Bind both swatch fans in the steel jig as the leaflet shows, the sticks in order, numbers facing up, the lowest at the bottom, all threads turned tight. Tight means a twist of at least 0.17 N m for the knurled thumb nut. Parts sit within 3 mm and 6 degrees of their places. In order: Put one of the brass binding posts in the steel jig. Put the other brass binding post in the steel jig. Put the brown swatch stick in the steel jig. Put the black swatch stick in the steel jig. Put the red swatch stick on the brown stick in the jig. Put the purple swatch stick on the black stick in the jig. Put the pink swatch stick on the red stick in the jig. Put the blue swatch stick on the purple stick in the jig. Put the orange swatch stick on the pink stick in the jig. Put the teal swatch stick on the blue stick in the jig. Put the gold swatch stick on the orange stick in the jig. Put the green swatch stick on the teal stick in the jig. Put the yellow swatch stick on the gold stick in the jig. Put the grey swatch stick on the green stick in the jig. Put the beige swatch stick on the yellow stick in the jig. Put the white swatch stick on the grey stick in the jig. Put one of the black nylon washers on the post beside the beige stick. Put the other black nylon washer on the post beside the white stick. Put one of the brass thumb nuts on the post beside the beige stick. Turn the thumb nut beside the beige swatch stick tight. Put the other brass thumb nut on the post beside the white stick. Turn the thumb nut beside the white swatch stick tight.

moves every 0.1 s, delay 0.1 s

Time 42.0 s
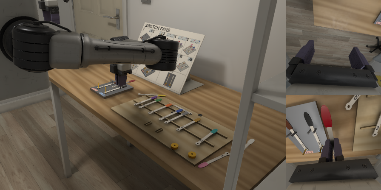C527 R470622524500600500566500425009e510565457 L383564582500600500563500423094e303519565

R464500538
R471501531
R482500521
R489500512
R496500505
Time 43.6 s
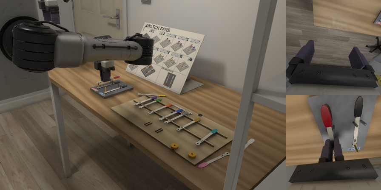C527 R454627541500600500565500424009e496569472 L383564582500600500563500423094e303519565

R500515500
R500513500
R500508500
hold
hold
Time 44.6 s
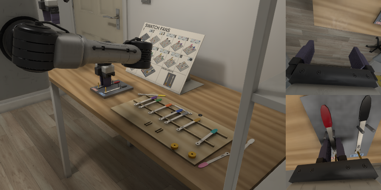C527 R454633541500600500565500424018e495572472 L383564582500600500563500423094e303519565

hold
R500498500
R500493500
R500487500
R500480500
R501477500
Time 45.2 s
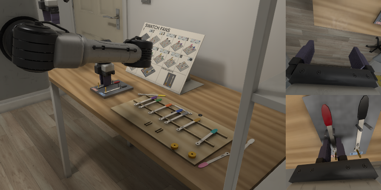C527 R454629541500600500565500424018e496569472 L383564582500600500563500423094e303519565

R504483496
R509492491
R517497483
R526499475
R535500466
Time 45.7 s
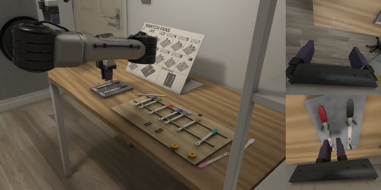C527 R459623536500600501565500424018e504565465 L383564582500600500563500423094e303519565

R542501459
R546501455499500500500
R548500454
R547500454
R544501456
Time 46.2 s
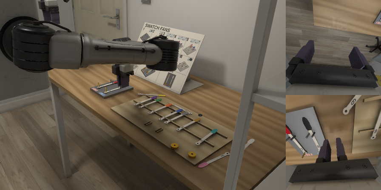C527 R482623514500600500565500424018e520563439 L383564582500600500563500423094e303519565

R538506462
R531510470
R521513480
R512512489
R505508495
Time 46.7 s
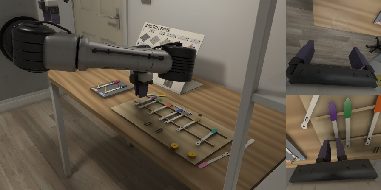C527 R499627498500600500565500424018e525564422 L383564582500600500563500423094e303519565

hold
hold
hold
R500502500
R500505500500501501500
R500509500
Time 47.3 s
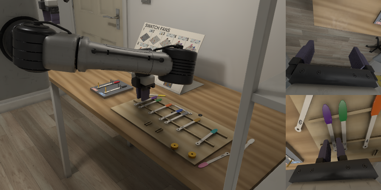C527 R500629497500600500565500424018e525565422 L383564582500600500563500423094e303519565

R500510500500500500500
R500508500
R500505500500500500482
hold
hold
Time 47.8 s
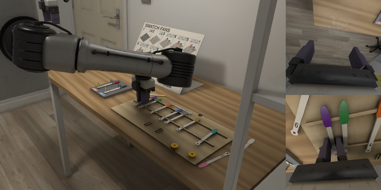C527 R500633497500600500564500423018e524567422 L383564582500600500563500423094e303519565

hold
hold
hold
R500499500
R500494500
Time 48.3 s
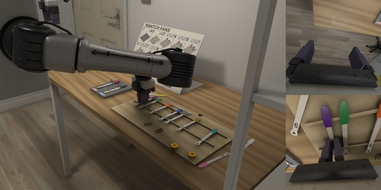C527 R500633497500600500564500423009e524566422 L383564582500600500563500423094e303519565

R499487500
R496478503
R492473508
R483478516
R474489524
